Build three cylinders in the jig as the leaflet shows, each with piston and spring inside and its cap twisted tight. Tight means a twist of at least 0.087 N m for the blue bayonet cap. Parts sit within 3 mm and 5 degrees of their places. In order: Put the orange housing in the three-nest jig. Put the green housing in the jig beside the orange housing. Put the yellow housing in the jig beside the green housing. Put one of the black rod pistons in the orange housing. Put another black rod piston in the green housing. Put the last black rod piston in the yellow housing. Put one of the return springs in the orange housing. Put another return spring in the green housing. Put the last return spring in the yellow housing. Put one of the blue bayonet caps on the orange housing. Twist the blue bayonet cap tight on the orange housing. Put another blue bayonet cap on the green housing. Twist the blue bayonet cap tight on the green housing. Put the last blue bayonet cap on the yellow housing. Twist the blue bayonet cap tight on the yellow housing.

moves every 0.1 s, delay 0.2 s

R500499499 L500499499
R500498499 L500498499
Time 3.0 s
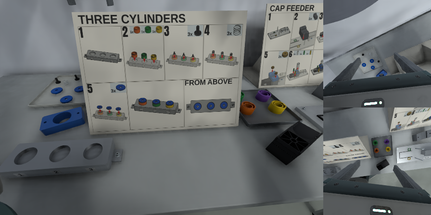C542 R570502326500600500598500479128e617475267 L443510389500600500598500479128e412482319

R500496499e499498502 L500496499e503498502
R500492498e500494502 L500492498e502494502
R500488498e500489502 L500488498e501489502
R500484498e500485502 L500483498e502485502
R500480499e500481502 L500479499e502481502
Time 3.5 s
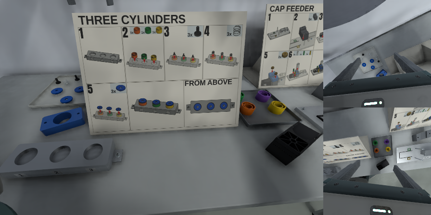C542 R570502326500600500598500479128e617474267 L443510389500600499598500479128e412482319

R500476499e500477502 L500476499e502477502
R500472499e499474502 L501472499e503475503
R500468499e498472502 L500468498e505473503
R500465498e496471503 L500465498e508472503
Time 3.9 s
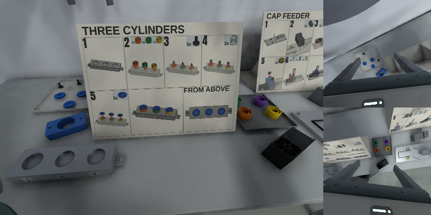C542 R570502326500600500598500479128e617475267 L443510389500600500598500479128e412482319

R500467498e497472503 L500467498e507473502
R500471498e499474502 L501471498e505474502
R500473499e500475502 L500473499e503475502
R500473499e500474502 L500473499e502475503
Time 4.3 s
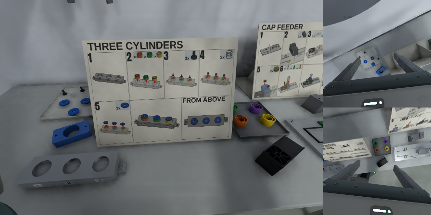C542 R570500326500600500598500479128e616475267 L443509388500600500598500479128e414482320

R500473499e500474502 L500472499e502474503
R500472499e500473502 L500472498e502474502
R500471499e499473502 L500471498e503473502
R500470499e499473502 L500470498e504473502
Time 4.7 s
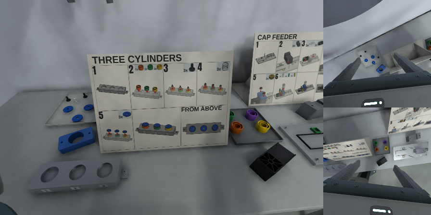C542 R570500326500600500598500479128e616475267 L443509389500600500598500479128e414482320

R500472498e499474502 L500471499e503474502
R500473498e500474502 L500473499e502475502
R501472498e500474502 L500472499e503474503
R501472499e500474502 L500472498e502474502
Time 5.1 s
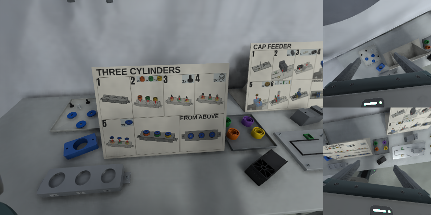C542 R570500326500600500598500479128e616473267 L443509388500600500598500479128e414481319

R500471499e499473503 L500470498e504474502
R500472499e499474503 L500471498e503474502
R500473498e499474503 L500472498e503474503
R500473498e500474502 L500474498e502475503
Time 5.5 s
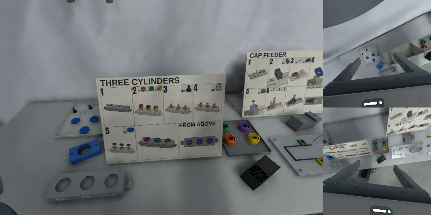C542 R570500326500600500598500479128e616475267 L443509388500600500598500479128e414482319

R500472498e499474502 L500472499e503475503
R500472499e499474502 L501472499e503474503
R500471499e499473503 L501471498e504473503
R500472499e500474503 L501472498e503474502
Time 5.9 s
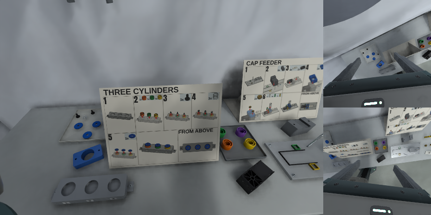C542 R570500325500600500598500479128e616475267 L443509388500600499598500479128e413482319

R500472498e499474503 L500471498e503474502
R500473498e500474502 L500473498e502474502
R500473498e500474502 L500472498e503474502
R500472498e499474502 L500472498e503474503
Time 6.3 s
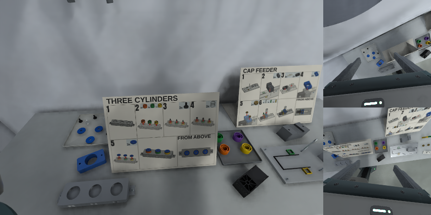C542 R570500326500600500598500479128e616474267 L443509388500600500598500479128e414481319

R500472499e499474502 L500472499e504475503
R500472499e499474502 L500473499e503475503
R500472499e499474503 L500472498e503474503
R500472498e499474503 L500471498e503474503
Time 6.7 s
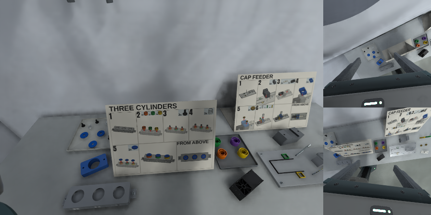C542 R570500325500600500598500479128e616475267 L443509388500600500598500479128e413482319

R500472498e499474502 L500471498e503474502
R501473498e500474502 L500473498e503474503
R501472498e499474502 L500472498e503474503
R500472498e499474503 L500472498e503474503
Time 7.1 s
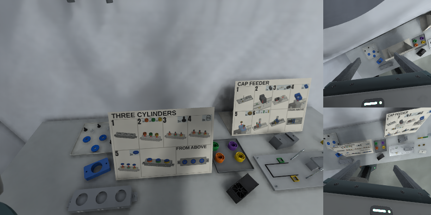C542 R570500325500600500598500479128e616475267 L443509388500600500598500479128e413482319

R500472499e499474503 L500472498e503474503
R500474499e500474503 L501475498e502475503
R500478499e502475502 L500478498e499476502
R500482498e502479502 L500481498e499479502
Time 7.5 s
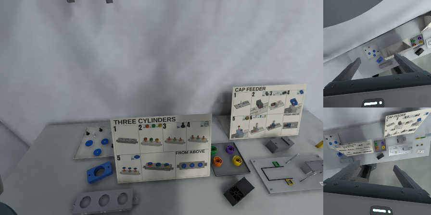C542 R570500325500600500598500479128e616475267 L443509388500600500598500479128e413482319

R500486498e501485502 L500485498e501485502
R500490498e500491503 L500490499e503491503
L501494499
hold
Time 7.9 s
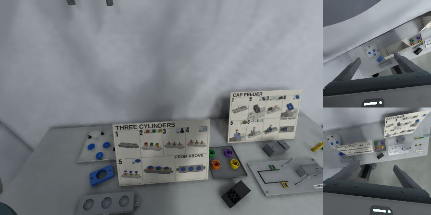C542 R570502325500600500598500479128e617475267 L443510388500600499598500479128e412482319

hold
hold
hold
B499498500
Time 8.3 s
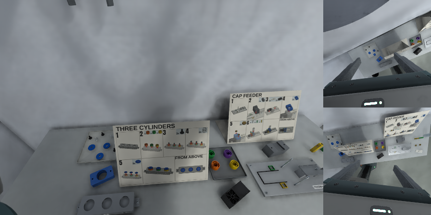C542 R570502325500600500598500479128e617475267 L443511388500600499598500479128e412482319

B496491501
B491481502
B485470503
B481461503
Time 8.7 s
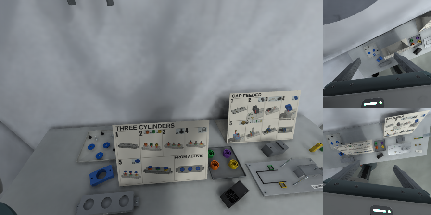C542 R570502325500600500598499479128e617475266 L443511388500600499598499479128e413482319

R507498493 B477453504
B474447504
B472442505
L498501500 B471439505
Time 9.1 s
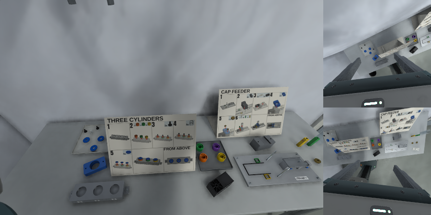C542 R571502325500600500598500479128e616475268 L443510388500600500598500479128e410482320

B471439505
B471440505
B473442505
B475446505
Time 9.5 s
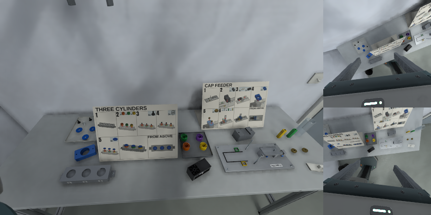C542 R570502325500600500598500479128e614475269 L443511388500600499598500479128e409482321

B477453504
B481461503
B485470502
B490480502
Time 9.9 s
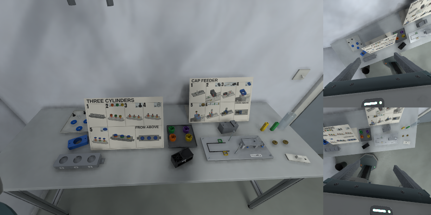C541 R570502326500600500598500479128e614475269 L443510389500600500598500479128e409482321

B495490501
hold
hold
hold
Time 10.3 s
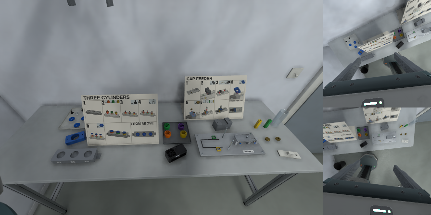C541 R570502326500600500598500479128e615475268 L442510389500600500598500479128e411483320

hold
hold
hold
hold
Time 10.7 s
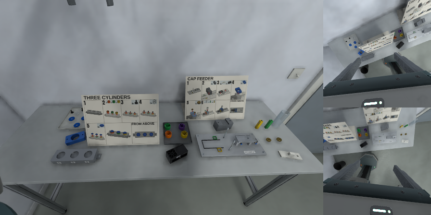C542 R570502325500600500598500479128e617475266 L443511388500600499598500479128e412482319

hold
hold
hold
hold
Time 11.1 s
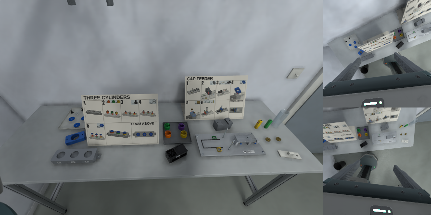C542 R570502325500600500598500479128e617475267 L443510388500600500598500479128e412482319

hold
L507512496500499500460
L515527496500498500460
L524548495500494500460
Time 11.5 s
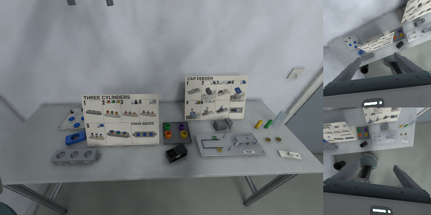C542 R570502325500600500598500479128e617475267 L443511388500600500598500479126e412482319

L530562495500489500461e483515506
L535571493500485500500e486515507
L537574492500484499500e492515509
L539575491500484499500e497517513
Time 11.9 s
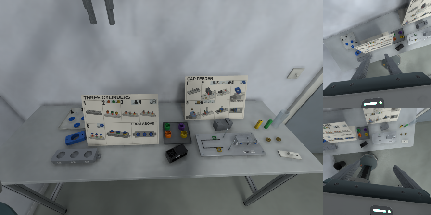C542 R570502325500600500598500479128e617475267 L450527388499600500599501487056e407486320

L539575491500484499500e503518516
L539576492500483499500e505525522
L538576492500483499500e508529525
L538576492500483499500e512529526
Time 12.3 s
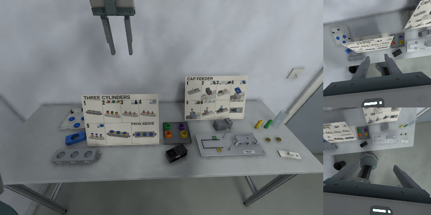C542 R570502325500600500598500479128e617475267 L463552385499600500600501506056e405490323

L538575492500484499500e518526525
L538575492500484499500e524524524
L539575491501484499500e525531527
L538576492501484499500e526537529
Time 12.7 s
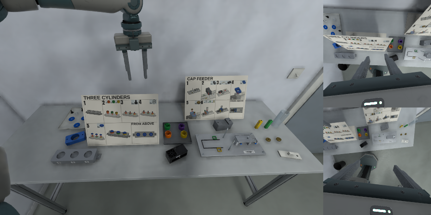C542 R570502325500600500598500479128e617475267 L476578383499600499597501525056e408499331

L538576492501484499500
L537576494500483499500
L537576494500483499500
L537576495500483499500e537548524
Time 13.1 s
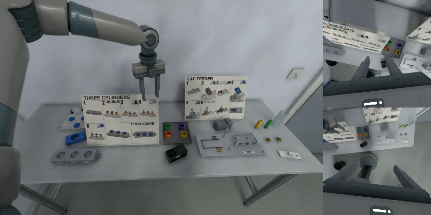C542 R570502325500600500598500479128e617475267 L490607381499600500589501545056e420512342

L536576495501484499500e538551522
L535576495501485500500
L533575496501486500500
L528571496e535556513
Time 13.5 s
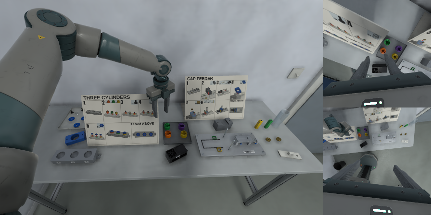C542 R570502325500600500598500479128e617475267 L501629380499600499580501560056e429523347

L522565497501495499500e523556509
L512552500
L503538503
L499521503
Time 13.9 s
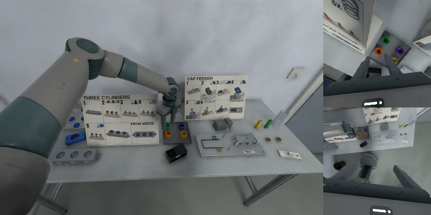C542 R570502325500600500598500479128e616475266 L510655379499600499574501568056e441544353

hold
L499502500
hold
hold
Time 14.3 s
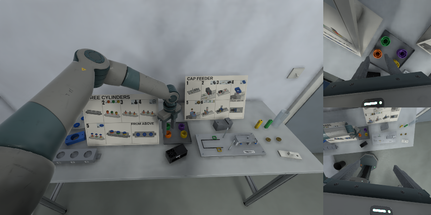C542 R570502325500600500598500479128e617475266 L510661380500600500574500568056e442549353

hold
L499499499
hold
L498498498
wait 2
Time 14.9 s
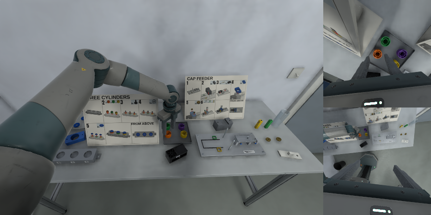C542 R570502325500600500598500479128e616475267 L510661380500600500574500568056e442549353

hold
L499509500
L499519502
L499526502
L499525501
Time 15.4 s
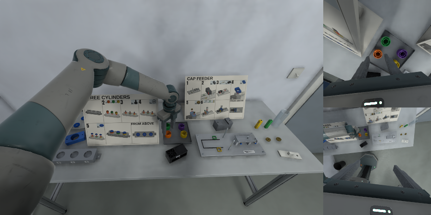C542 R570502325500600500598500479128e616475267 L510661380500600500574500568056e442549353

L499518500
L499510499501500500490
L499504499
L499502499
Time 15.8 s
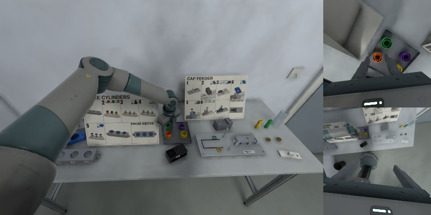C542 R570502325500600500598500479128e616475266 L510670380500600500574500568056e443556353

hold
hold
hold
L500499499500500500481
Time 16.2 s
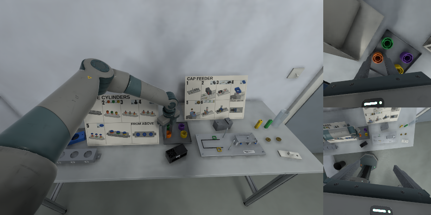C542 R570502325500600500598500479128e616475267 L510671381500600500574500568046e444556353

hold
hold
hold
hold
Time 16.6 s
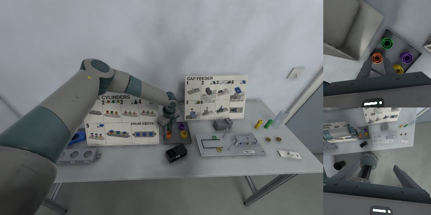C542 R570502325500600500598500479128e616475267 L510671381500600500574500568038e444557353

hold
L499482499e498489501
L498464496500501500500e495476500
L493444486501504500500e483457498
L485437471501507501500e474452496
L466448459502510501500e458455493
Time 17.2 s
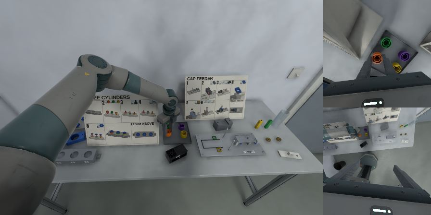C542 R570502325500600500598500479128e616475266 L509662379500600501574500567038e441549353

L446467453502511501500e440476491
L427486458502512501500e426492487
L417494466501512501500e414505481
L412498475501512502500e412511475
